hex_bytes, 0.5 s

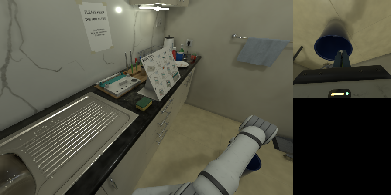R 723 884 471, 33 92 20, -51 0 86, 3. Base. Camera 1365, 0 61 80, 100 0 0

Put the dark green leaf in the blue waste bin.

5AA599DC481754C81DF19800800800
